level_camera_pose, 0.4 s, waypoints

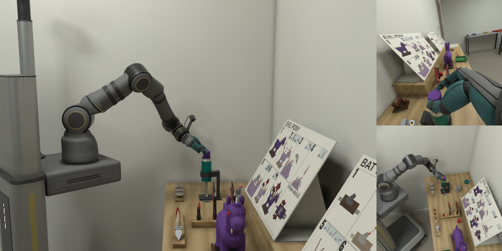R 70 344 1549, 81 57 -11, -14 0 -99, 14, tips 13 20 104, 13 56 106, 6 38 53. Base. Camera 540, 0 15 99, 100 0 0
R517586637581557489486500401014t500500500i500500500m500500500 B500500500

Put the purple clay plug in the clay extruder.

R517587637581557489486500401000t500512497i502489496
